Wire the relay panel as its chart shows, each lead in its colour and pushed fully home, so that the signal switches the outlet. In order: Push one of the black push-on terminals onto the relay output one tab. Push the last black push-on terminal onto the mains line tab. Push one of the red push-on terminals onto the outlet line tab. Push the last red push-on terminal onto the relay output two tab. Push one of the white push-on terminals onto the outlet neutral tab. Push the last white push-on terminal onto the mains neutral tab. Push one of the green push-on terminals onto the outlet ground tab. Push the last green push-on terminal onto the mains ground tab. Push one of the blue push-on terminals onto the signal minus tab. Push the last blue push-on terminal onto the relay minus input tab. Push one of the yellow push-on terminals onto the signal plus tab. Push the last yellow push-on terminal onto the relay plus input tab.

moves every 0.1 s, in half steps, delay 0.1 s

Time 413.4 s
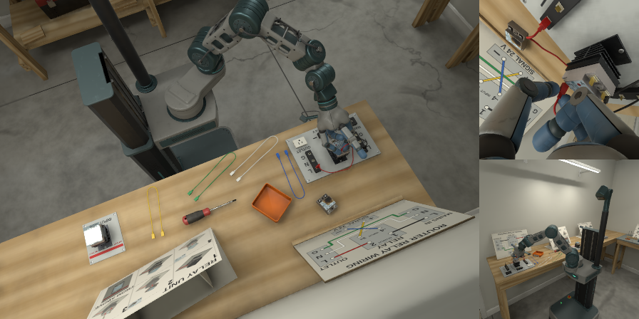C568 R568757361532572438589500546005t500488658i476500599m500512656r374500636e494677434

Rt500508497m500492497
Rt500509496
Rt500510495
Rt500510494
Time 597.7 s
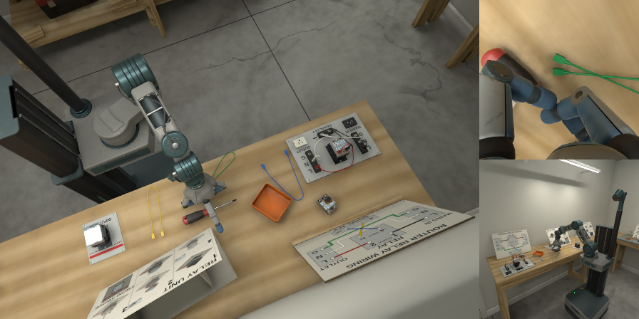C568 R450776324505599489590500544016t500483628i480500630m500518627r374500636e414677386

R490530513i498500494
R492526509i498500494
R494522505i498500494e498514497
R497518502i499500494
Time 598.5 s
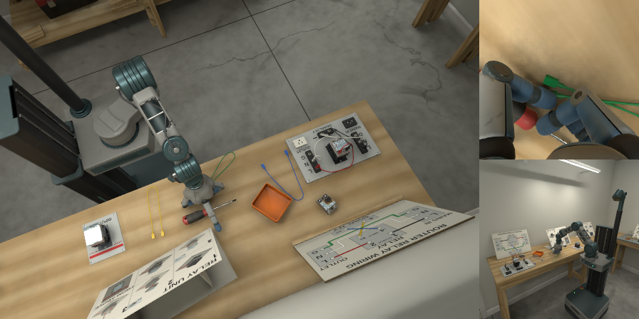C568 R447786326505599489590500544015t500483627i476500616m500517627r374500636e414680385

R501504502i500500495
R505504503i500500495
R509504505i500500495
R516504510i500500495
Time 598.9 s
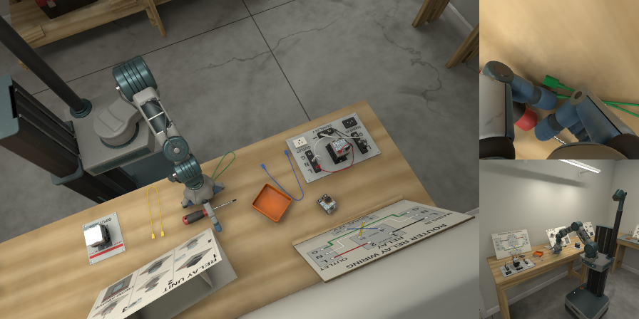C568 R447786326505599489590500544015t500484627i475500610m500517627r374500636e414680385

R521504514i500500495
R523504513i501500495
R522502511i501500495
R522500511i501500495
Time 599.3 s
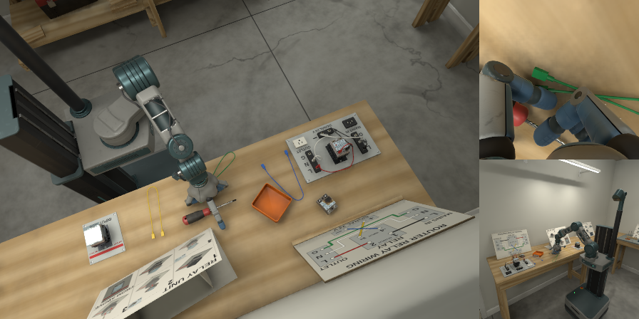C568 R451786328505599489590500544015t500483627i476500604m500517627r374500636e416680386

R522498511i501500496
R520500512i500500497
R520500509
R520500509
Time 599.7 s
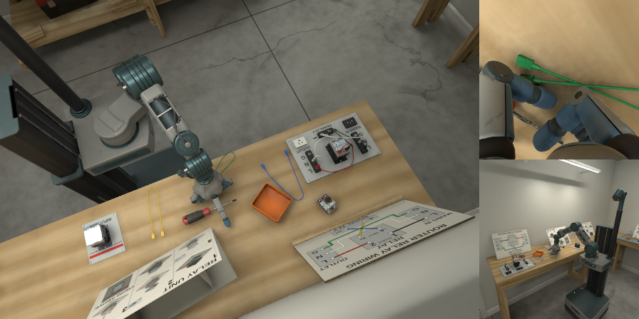C568 R456786331505599489590500544015t500483628i476500599m500517627r374500636e418681387

R519500511
R520498512
R519496511
R512490506
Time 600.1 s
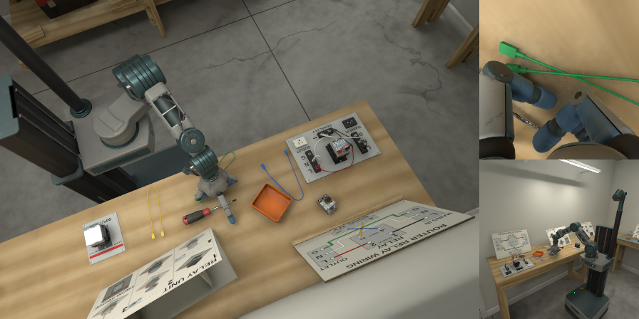C568 R460786333505599489590500544015t500483628i476500598m500517627r374500636e419681388

R507480502
R503468500
R500460500
R498462494502512499500
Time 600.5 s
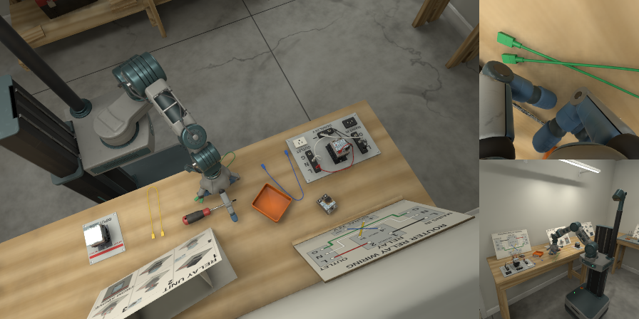C568 R461782334505599489590500544015t500483628i476500598m500517627r374500636e419680389

R497466487502526499500
R497474480501542502500
R496478475501552502500
R494486477500550500500
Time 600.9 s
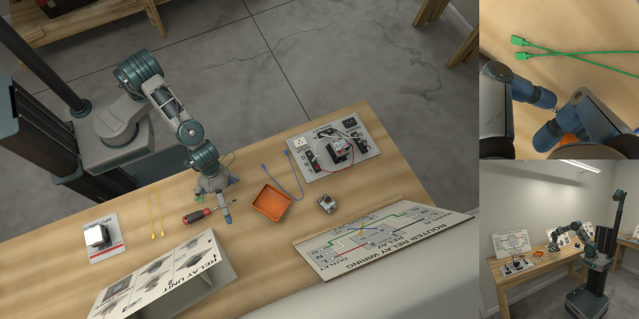C568 R461775331503599488596500528015t500483628i476500598m500517627r374500636e419678390

R495490481500540500500
R497494490500522500500
R499498496500508500500
hold
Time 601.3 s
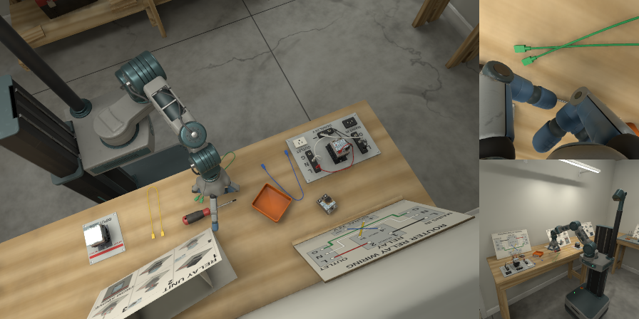C568 R460772328500599488600500499015t500483628i476500598m500517627r374500636e420678388

hold
R500498516502508499500
R499496534506518498500
R497496554510528497500
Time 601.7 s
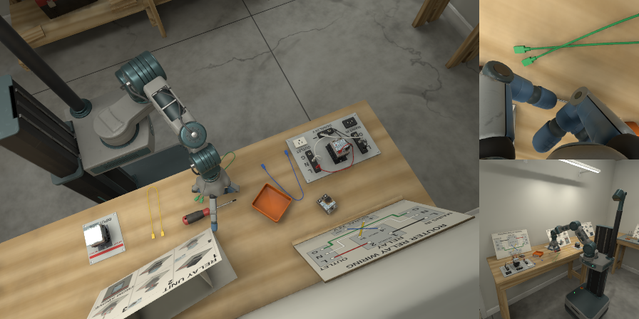C568 R460772329500599489600499494015t500483628i476500598m500517627r374500636e420677389

R497496564512532496500e481494525
R495494568512536496500
R495494568513536497500
R496498562514534499500
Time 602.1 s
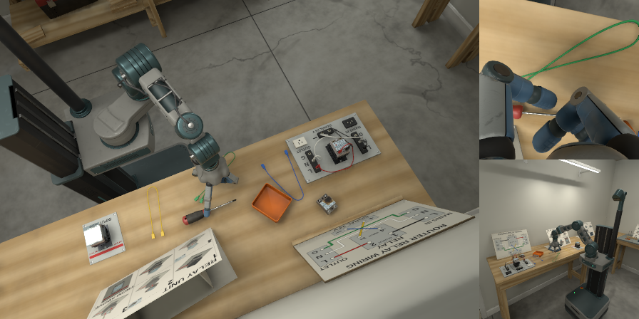C568 R459771341501600496596498474015t500483628i476500598m500517627r374500636e416675394

R495500555513532497500
R491510530509522498500
R486522501504510499500
R482532481
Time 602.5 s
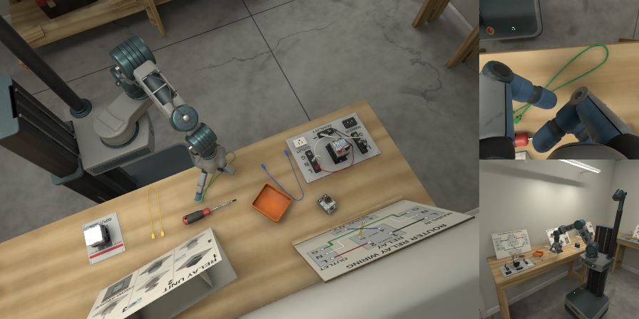C568 R458772352503600503588499453015t500483628i476500598m500517627r374500636e413673397

R483532478503500500500
R488528484
R494524489
R498522494
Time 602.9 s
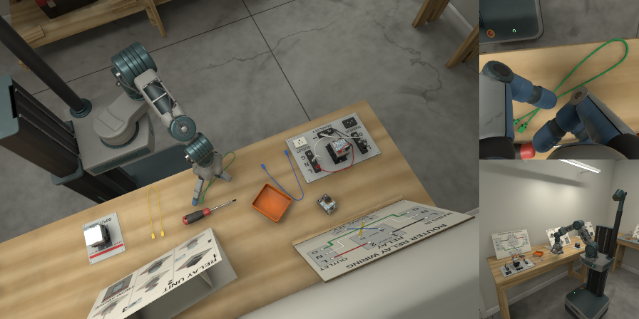C568 R454778349502600505588500452015t500483628i476500598m500517627r374500636e414675393

R497520500
R500516503
R501512507
R498508514
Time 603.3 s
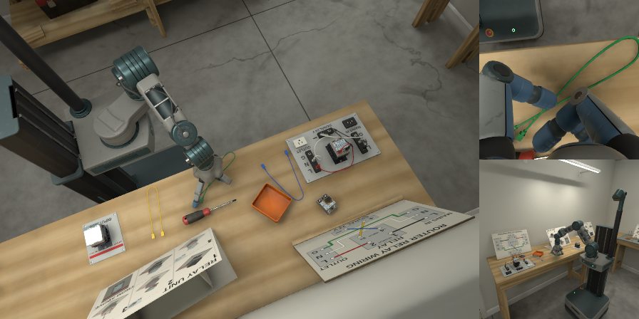C568 R454782348502600505588500452015t500483628i476500598m500517627r374500636e415677391

R497502518
R496498524
R494498528
R489500532
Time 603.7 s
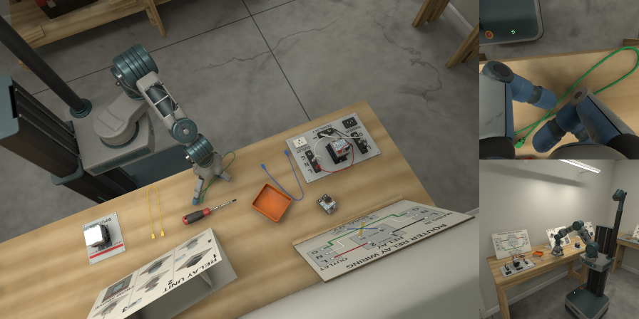C568 R454783352502600505588500452015t500483628i476500598m500517627r374500636e414676393

R485500530
R484500531
R479500532
R479500532
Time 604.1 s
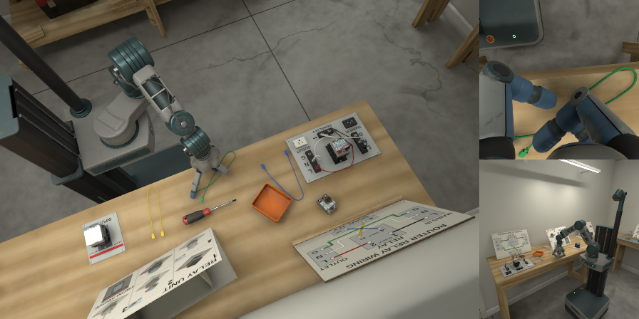C568 R451783358502600505588500452015t500483628i476500598m500517627r374500636e411674398

R480500529r501500501
R482498529
R486492524r501500500
R494482512
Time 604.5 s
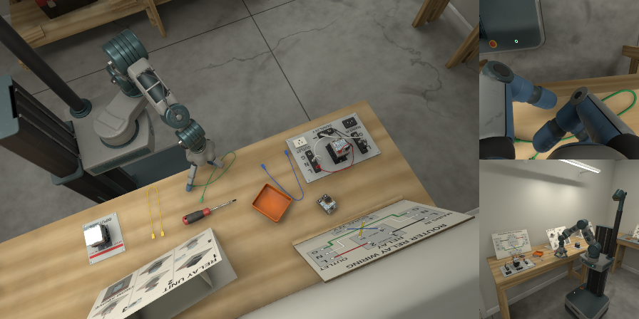C568 R447783365502600505588500452015t500483628i476500598m500517627r374500636e408672402

R506474498
R525474480r498500498
R543478464r496500497e523514481
R552484453e533520471
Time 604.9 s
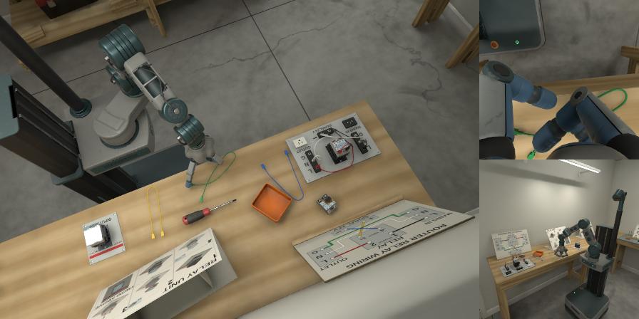C568 R448778365503600504588500452015t500483628i476500598m500517627r378500639e407670404

R554490452e537524466
R546500458e535520467
R537510466
R526514472
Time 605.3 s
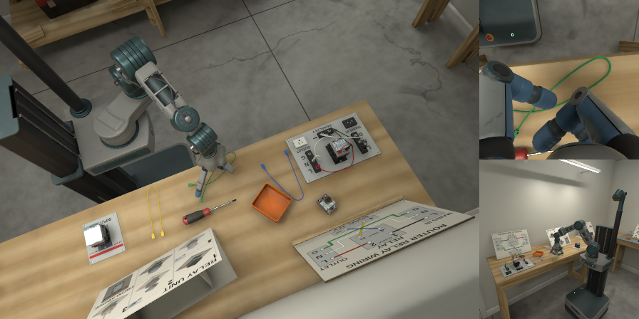C568 R458776355502600505588501452015t500483628i476500598m500517627r374500636e414675397

R519510479
R510506490
hold
R500500500
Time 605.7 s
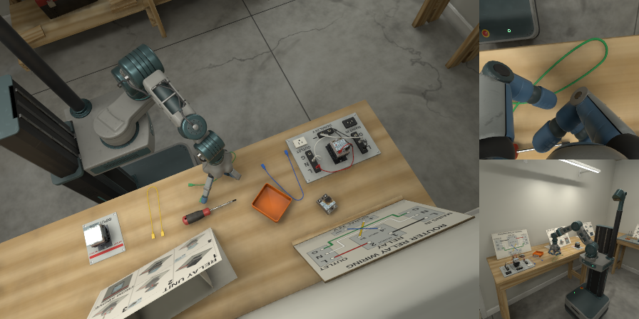C568 R463778351502600505588501452015t500483628i476500598m500517627r374500636e418677393

hold
hold
R502506503
R505514503
R505518503
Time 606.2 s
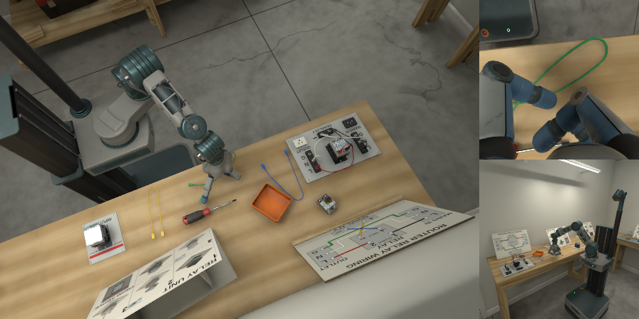C568 R463779351502600505588500452015t500483628i476500598m500517627r374500636e418678393

R501520502
R495516504
R489510506
R483504508
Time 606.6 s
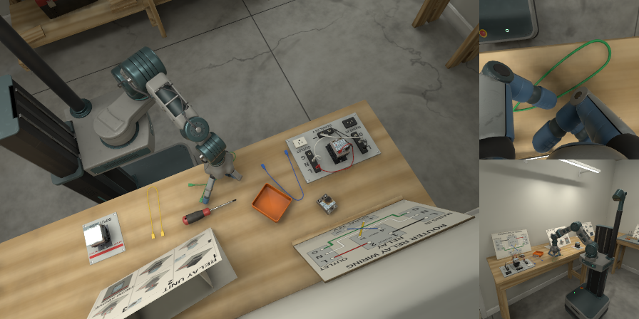C568 R463783352502600505588501452015t500483628i476500598m500517627r374500636e420679392

R479500512
R474500516
R474498518
R474498518
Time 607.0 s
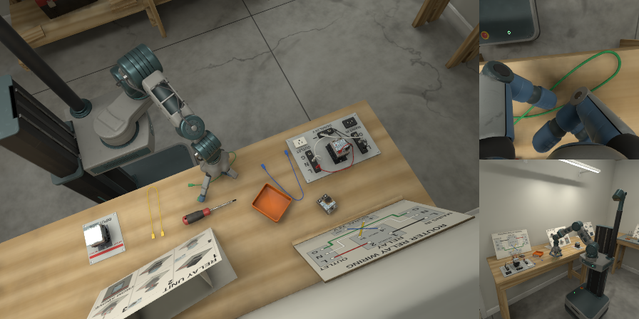C568 R459783354502600505588500452015t500483628i476500598m500517627r374500636e417677394

R478496517
R486486511
R494474502
R490470485498502501500
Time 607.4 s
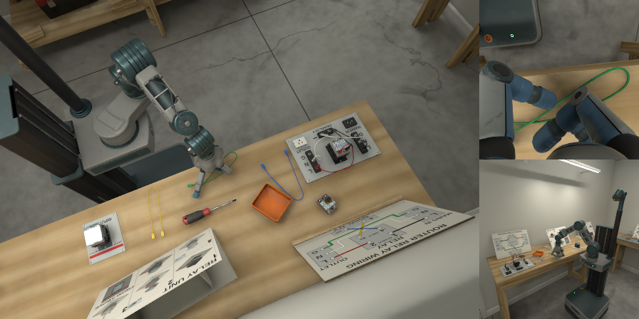C568 R454782357503600505588500452015t500483628i476500598m500517627r374500636e413675397

R482474468497504502500
R471478454497506502500
R464482445497506502500
R461484441495506504500
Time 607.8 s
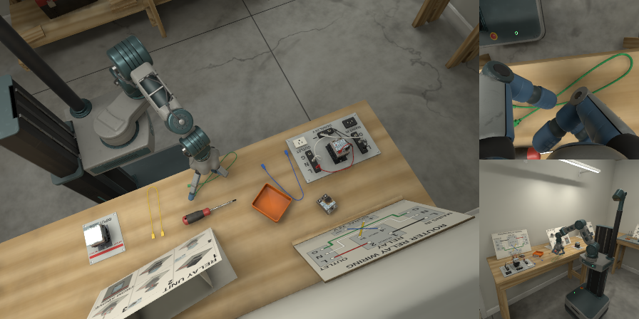C568 R451776352502600503586500450015t500483628i476500598m500517627r374500636e411673397

R461484441495506504500
R461484441495506504500
R461484441495508504500
R462488443494510505500
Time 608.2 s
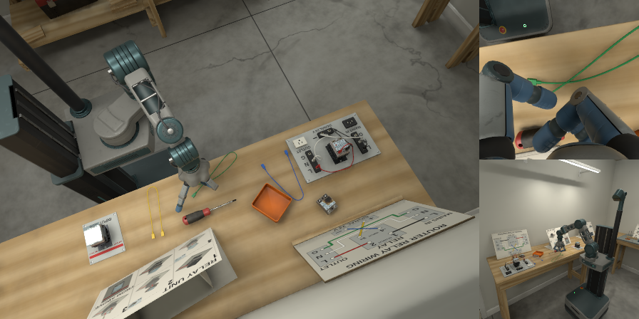C568 R443773339500600500584500446015t500483628i476500598m500517627r374500636e410673393

R463494447491512507500
R469502458489516509500
R478508472486518508500
R489506486
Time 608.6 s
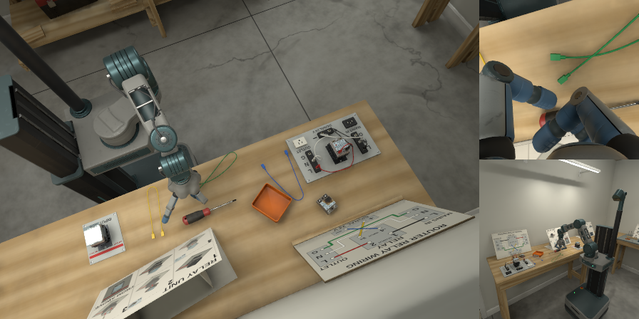C568 R435771328495600494579501438015t500483628i476500598m500517627r374500636e410673389

R496502495497504502500
hold
hold
hold
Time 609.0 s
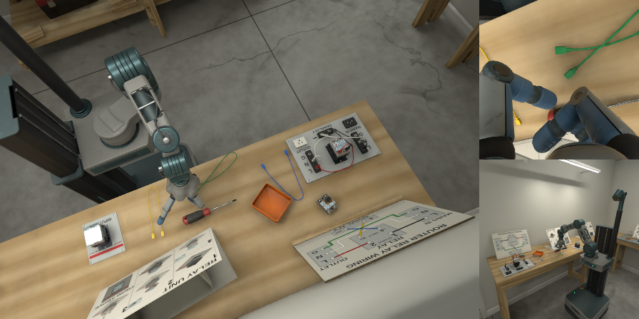C568 R433772326492599491575500434015t500483628i476500598m500517627r374500636e411674389

R501508504500496500500
R505518506500492500500e497508505
R509532511500484500500
R512540516498480501500
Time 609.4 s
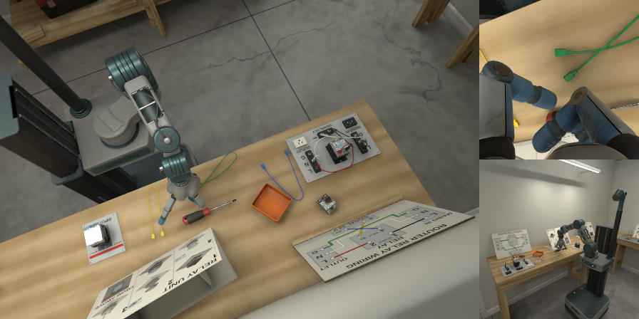C568 R434774327492599491577500437015t500483628i476500598m500517627r374500636e411674389

R511544517498480501500
R508540514500484500500
R503532508
R502526503500496500500
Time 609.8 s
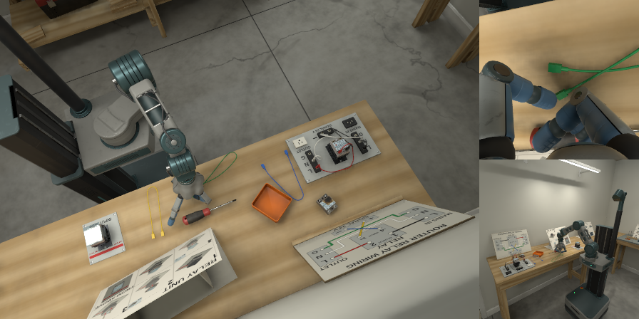C568 R436783330493599490585500448015t500483628i476500598m500517627r374500636e412677388

R501518502
R500510500
hold
hold
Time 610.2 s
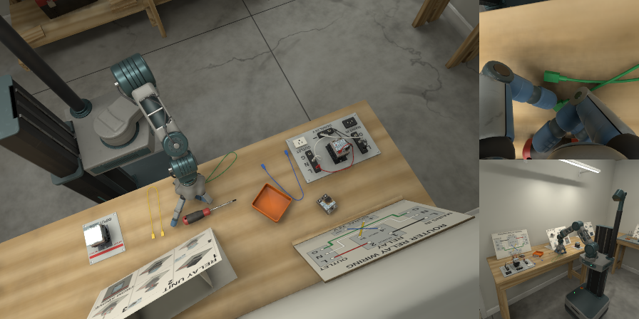C568 R436787330493599490586500449015t500483628i476500598m500517627r374500636e413678387

hold
Rt500499503m500498501
Rt500502502
Rt500503502
Rm500498501
Rt500503502
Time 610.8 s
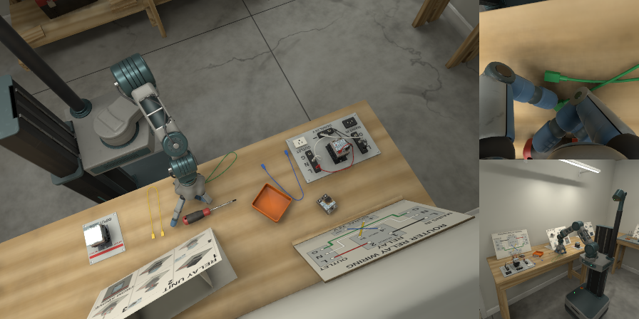C568 R436787330493599489586500449012t500485629i476500598m500516628r374500636e413678387

Rt500503502m500498501
Rt500503501
Rt500503501m500498500
Rt500503501m500498500
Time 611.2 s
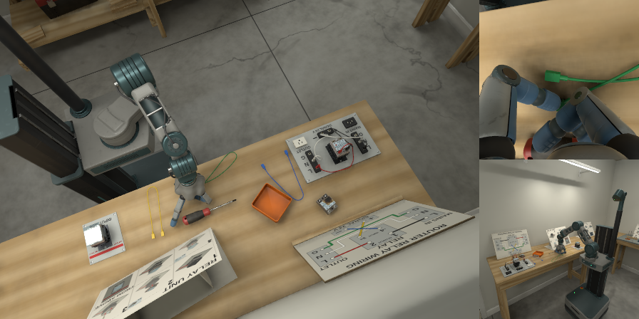C568 R436786330493599489586500449006t500489629i476500598m500514629r374500636e413678387

Rt500503501
Rt500503501m500498500
Rt500503501m500498500
hold
R503506500
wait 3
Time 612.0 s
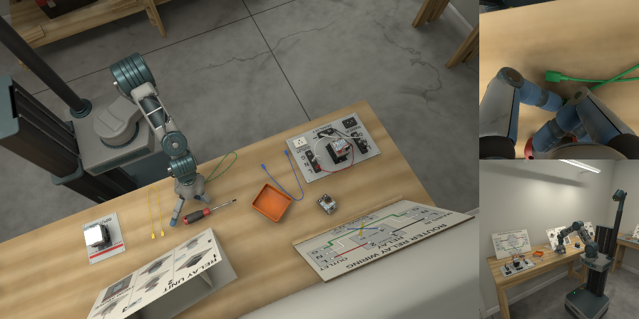C568 R436786330494599489586500449003t500492631i476500598m500514630r374500636e413678387

hold
R503502500500500500500t500501500
R503496500
R502490499m500497498
R502480499
R500474500
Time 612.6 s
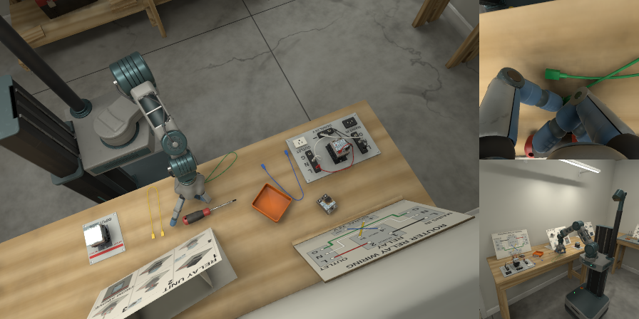C568 R436785330494599489586500449001t500493631i476500598m500513630r374500636e412678388

R500474500
R500480500
R500488500
hold
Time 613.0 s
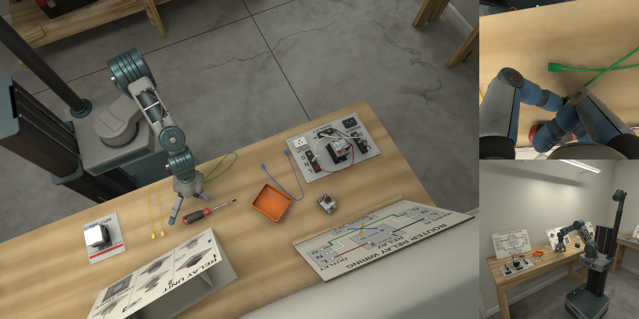C568 R436780330494599489586500449001t500493631i476500598m500513630r374500636e411676390

hold
hold
R500494500
R500490500m500498500
R500492500
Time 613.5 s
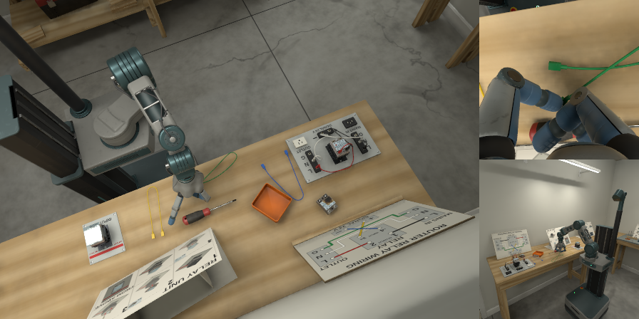C568 R436779330494599489586500449001t500493631i476500598m500513630r374500636e411675390

R500496500t500501500
hold
hold
hold
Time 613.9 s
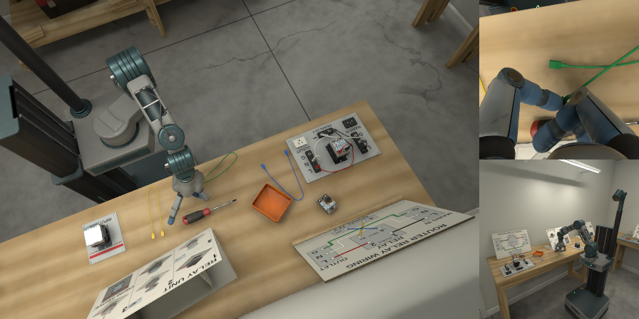C568 R436778330494599489586500449001t500492632i476500598m500512631r374500636e411675391

Rt500505502m500497501
hold
Rt500504500
Rm500496497
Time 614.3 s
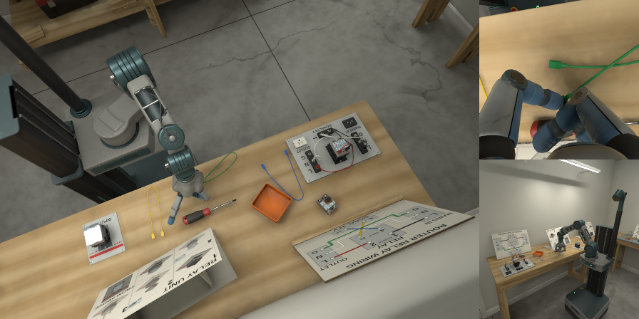C568 R436778330494599489586500449000t500494636i476500598m500513634r374500636e411675391

Rt500503497
hold
hold
hold
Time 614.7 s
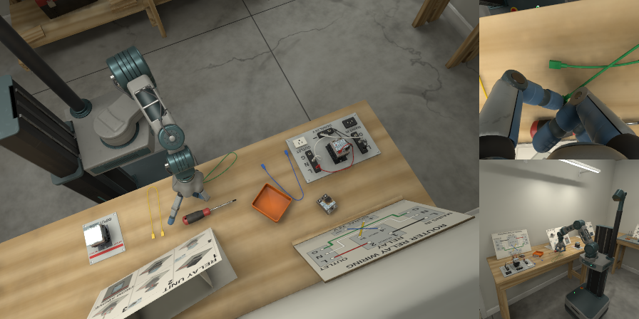C568 R436778330494599489586500449000t500494636i476500598m500513634r374500636e411675391

hold
R502492503
R505482506498502501500
R510468510497504500500
R516458513496506501500
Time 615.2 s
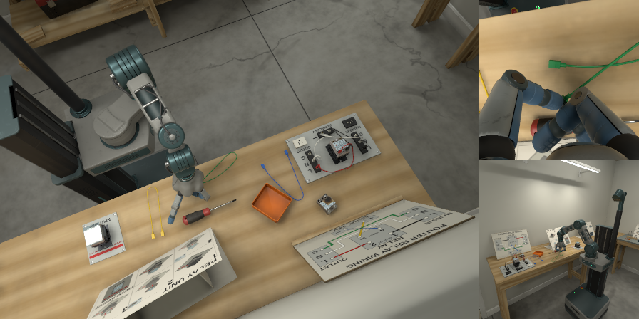C568 R437776331493599489586500448000t500494636i476500598m500513633r374500636e411674392

R517448515497508502500
R522444515495510504500
R531442514494512502500
R542442510494516499500
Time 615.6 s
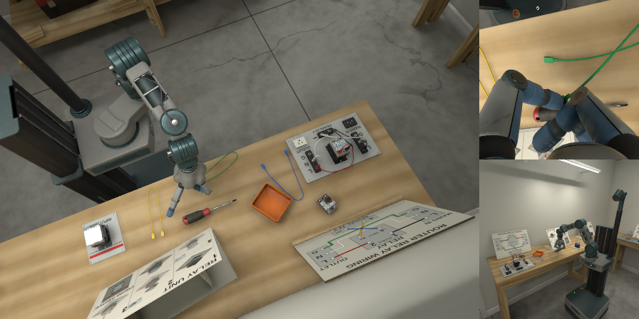C568 R440766334491599486583499444000t500494636i476500598m500513633r374500636e410671397

R552442505494522499500
R560444501494524499500
R564446500495526497500
R566450496493528495500
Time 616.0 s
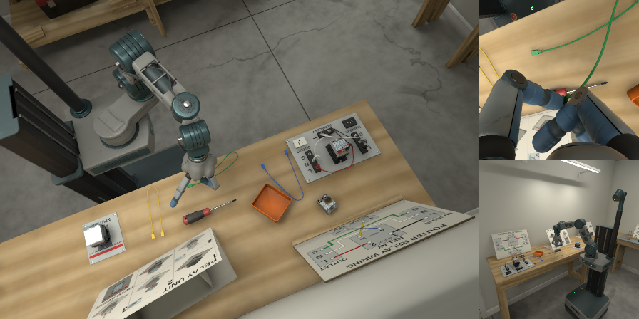C568 R450753335490598483574496432000t500494636i476500598m500513633r374500636e415671400

R569458491495530494500
R571470487497532490500e551522475
R575478481500534487500e550530470
R573484480500536484500e549528466
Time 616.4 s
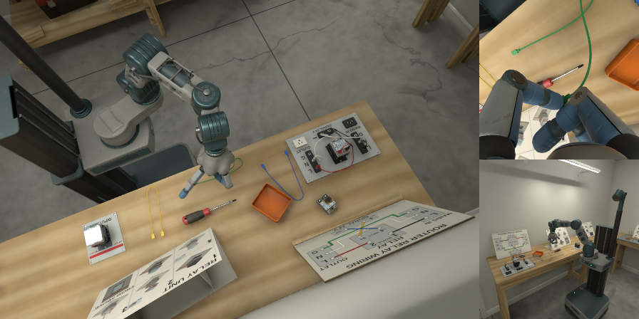C568 R465744334491598482557490418000t500494636i476500598m500513633r374500636e424673397

R572488478502534486500
R565490479502530486500
R549492484501522489500
R531494491499516493500
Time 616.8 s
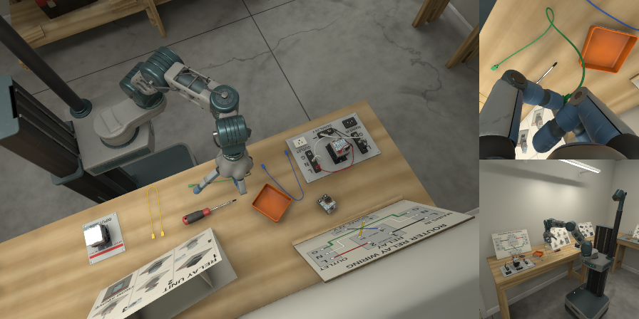C568 R480741330496599484534486407000t500494636i476500598m500513633r374500636e435678389

R515496496
R506498498500502497500
hold
hold
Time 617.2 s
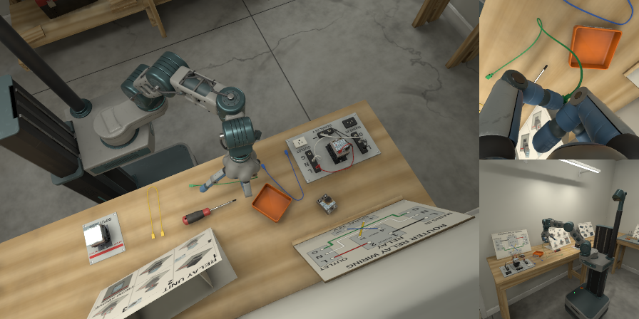C568 R484741328498599484526485405000t500494636i476500598m500513633r374500636e437680387

hold
hold
hold
hold
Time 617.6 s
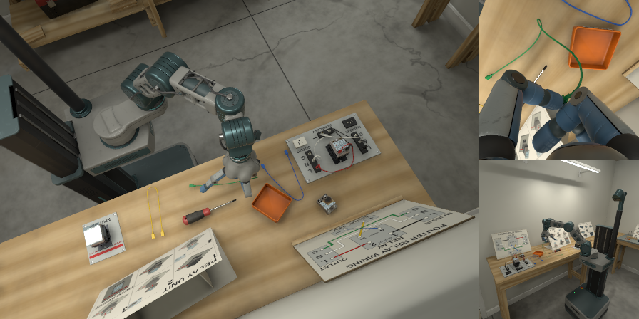C568 R484741328499599485526485405000t500494636i476500598m500513633r374500636e437680387

hold
hold
hold
hold
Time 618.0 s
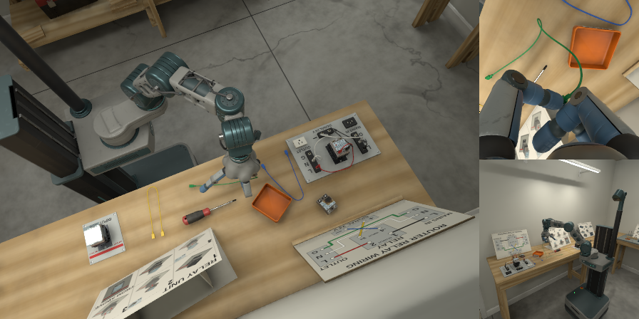C568 R484741328499599485526485405000t500494636i476500598m500513633r374500636e437680387

hold
hold
hold
hold
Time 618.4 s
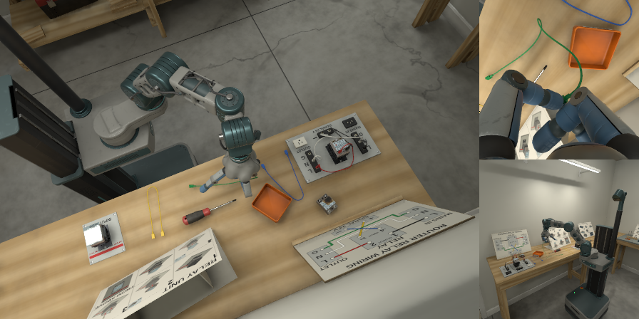C568 R484741328499599485526485405000t500494636i476500598m500513633r374500636e437680387

hold
hold
hold
hold
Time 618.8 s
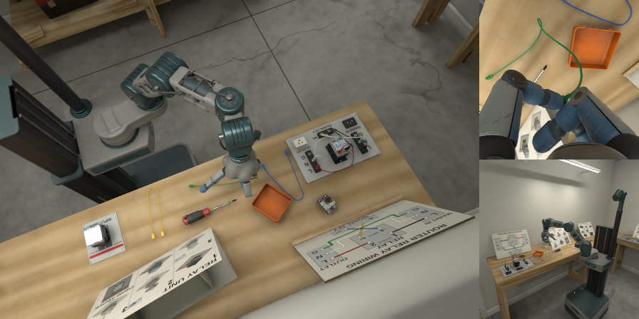C568 R484741328499599485526485405000t500494636i476500598m500513633r374500636e437680387

hold
hold
hold
hold
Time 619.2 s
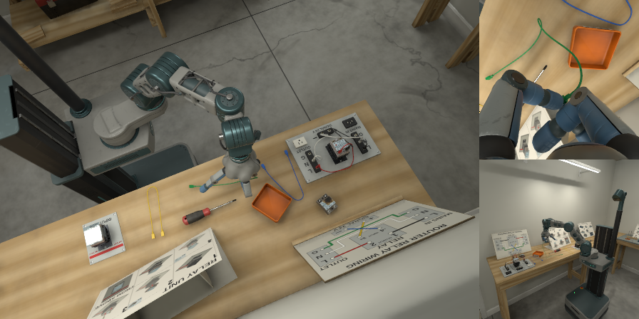C568 R484741328499599485526485405000t500494636i476500598m500513633r374500636e437680387

hold
hold
hold
hold
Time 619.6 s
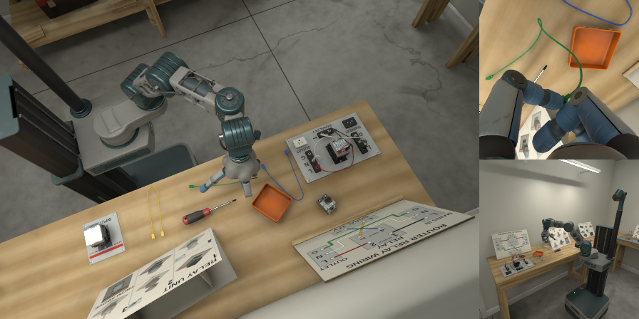C568 R484741328499599485526485405000t500494636i476500598m500513633r374500636e437680387

hold
hold
hold
hold
